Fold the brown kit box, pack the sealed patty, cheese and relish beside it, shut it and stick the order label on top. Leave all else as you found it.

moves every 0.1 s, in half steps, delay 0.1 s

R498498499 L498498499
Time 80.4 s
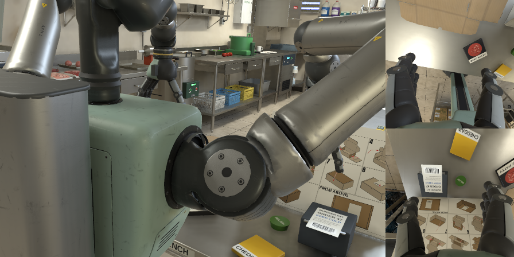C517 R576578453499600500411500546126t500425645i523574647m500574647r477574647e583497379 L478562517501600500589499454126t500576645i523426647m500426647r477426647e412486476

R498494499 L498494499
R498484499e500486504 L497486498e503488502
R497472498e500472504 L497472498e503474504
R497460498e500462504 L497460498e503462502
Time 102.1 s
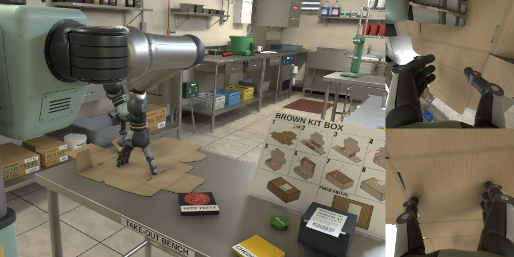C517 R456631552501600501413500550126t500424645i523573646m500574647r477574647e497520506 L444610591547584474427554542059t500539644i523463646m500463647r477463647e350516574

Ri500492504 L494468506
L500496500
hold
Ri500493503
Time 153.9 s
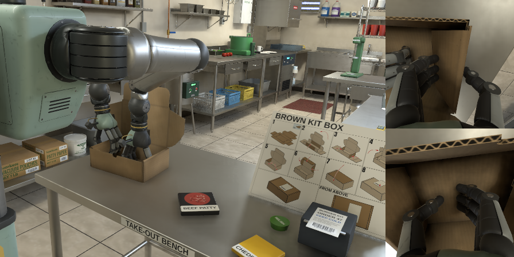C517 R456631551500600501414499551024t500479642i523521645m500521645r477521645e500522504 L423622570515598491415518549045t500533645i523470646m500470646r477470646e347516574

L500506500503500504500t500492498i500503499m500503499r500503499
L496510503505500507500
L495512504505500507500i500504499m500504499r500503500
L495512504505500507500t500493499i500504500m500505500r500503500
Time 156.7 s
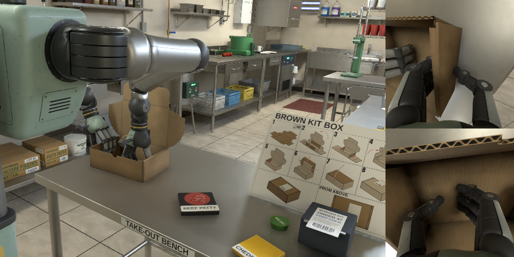C517 R457631551499600501414499551024t500479642i523521645m500521645r477521645e500522504 L418625573538590478422544545012t500515643i523484646m500485645r477485645e328523571

L498496503497500496500
L496494503497500494500
L496494503496500491500t500485494i500514494m500513495r500511496
L496494503496500491500
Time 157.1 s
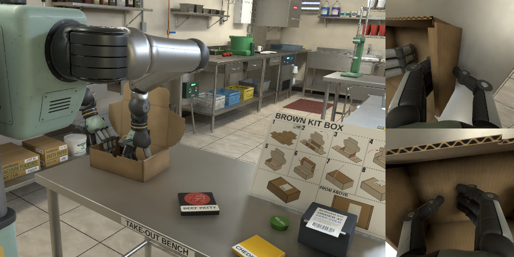C517 R457631551499600501414499551024t500479642i523521645m500521645r477521645e500522504 L418625573541588476424547544010t500514643i523486645m500486645r477486645e326524571

hold
hold
L501494503498500499500t500486494i500512495m500510496r500508497
hold
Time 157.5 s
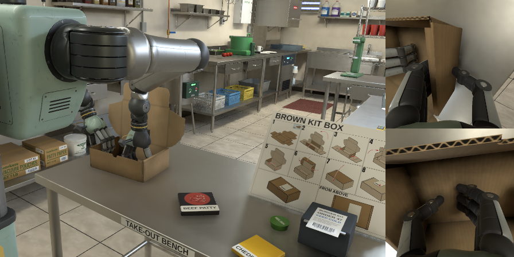C517 R457631551499600501414499551024t500479642i523521645m500521645r477521645e500522504 L418625573543587475425549544007t500513643i523488645m500489644r477489644e325524570

hold
R499492497i500504502m500504502r500504502 L502498501506500510500
R496458500500500500500t500487504i500511503m500512503r500512503 L503502499513500521500
R490412506504500505500t500474503i500524502m500524502r500524502 L505504496516500525500e556478515
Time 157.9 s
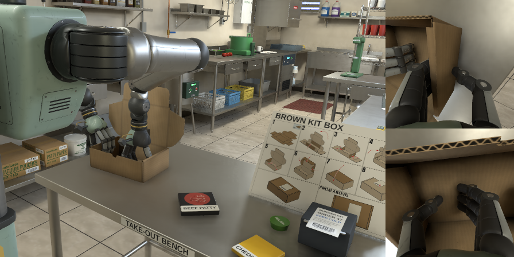C517 R456627551499600500414499551033t500475644i523525647m500525647r477525647e500520504 L418625573536591479421542546006t500512643i523489645m500489644r477489644e328523571

R489386503507504513500t500469501i500528501m500528501r500528501 L506508494516500525500
R496398500510520528500t500472499i500527499m500526499r500526499 L506512494515500527500
R504420500512540545500 L506516494515500527500
R514436499514556561500e611528386 L506520494515500527500
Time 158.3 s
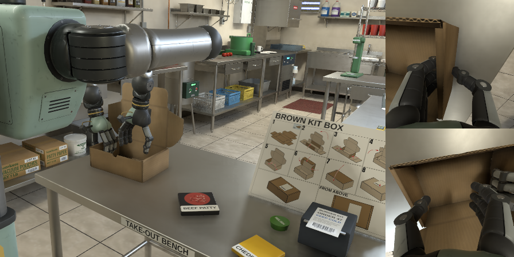C517 R454606552481598509425479562092t500445646i523555648m500555647r477555647e514514493 L418626573518598489415521549004t500511642i523490644m500490644r477490644e341519574

R517446498517566569500 L506520494515500527500t500488496m500509497r500508497
R515456497515568572500 L504518493509502517500t500484492i500507498m500507498r500507498
R510468499513568576500t500498500 L503518495
R499492502505564578500m500501500r500501500
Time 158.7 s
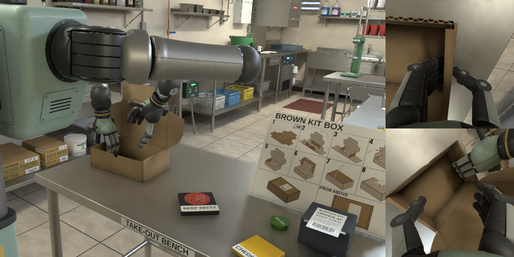C517 R456596552446575539484445582098t500441645i523558647m500557647r477557647e533528463 L419627573506600497414507550004t500511641i523489644m500490644r477490644e351517574

R487516502494558581500e512590404
R482532504490556584500e496590425
R478538506488554583500
R473538508490550577500
